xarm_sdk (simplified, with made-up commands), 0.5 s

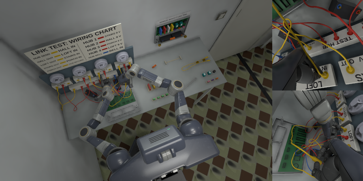R 594 4 219, -7 -16 -99, 42 89 -17, 0, tips 18 35 106, 19 56 108, 7 45 63, -10 43 56, -22 42 51. L 738 174 206, 99 12 8, -11 26 96, 0, tips 8 -40 124, 18 -42 122, 7 -45 65, -10 -43 57, -21 -41 52. Base. Camera 57 90 1474, 34 -11 -93, -37 -93 -3
right.set_servo_cartesian([593.5, 3.7, 219.5, -170.1, -0.1, 155.1])
right.set_gripper_position(3)
right.move_thumb(18.2, 35.0, 106.2)
right.move_index(19.3, 55.5, 107.9)
right.move_middle(6.6, 45.2, 62.7)
right.move_ring(-10.1, 43.1, 55.5)
right.move_little(-21.8, 41.8, 50.5)
left.set_servo_cartesian([737.5, 173.8, 206.2, 85.0, 15.7, 95.7])
left.set_gripper_position(0)
left.move_thumb(8.3, -40.3, 124.3)
left.move_index(18.4, -42.2, 122.4)
left.move_middle(6.5, -44.9, 64.8)
left.move_ring(-10.4, -42.6, 57.4)
left.move_little(-21.4, -40.8, 52.3)
base.move(0.0, 0.0, 0.0)

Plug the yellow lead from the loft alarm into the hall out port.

right.set_servo_cartesian([596.7, 3.8, 217.3, -170.0, -0.2, 155.1])
right.set_gripper_position(0)
right.move_thumb(20.9, 47.1, 100.2)
right.move_index(21.4, 42.5, 99.1)
right.move_middle(6.6, 44.4, 63.2)
right.move_ring(-10.2, 43.4, 55.3)
right.move_little(-21.4, 41.8, 50.5)
left.set_servo_cartesian([750.7, 178.9, 210.8, 84.6, 15.5, 95.7])
left.move_thumb(15.7, -50.1, 121.7)
left.move_index(18.9, -39.1, 121.5)
left.move_middle(6.5, -45.0, 63.8)
left.move_ring(-10.5, -42.8, 57.5)
left.move_little(-20.9, -40.8, 52.5)
base.move(0.8, -0.1, -0.1)
